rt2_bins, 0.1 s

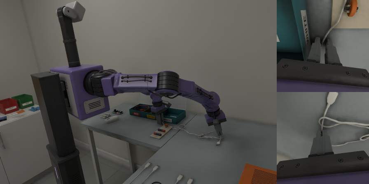R 574 -526 30, 26 -9 -96, -67 70 -25, 2. L 505 -143 15, 6 -2 -100, -100 -1 -6, 16. Base. Camera -336 -1012 573, 60 76 -26, 76 -64 -12

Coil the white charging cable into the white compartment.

0 128 128 128 128 128 128 255 128 133 127 128 131 138 212 128 128 128
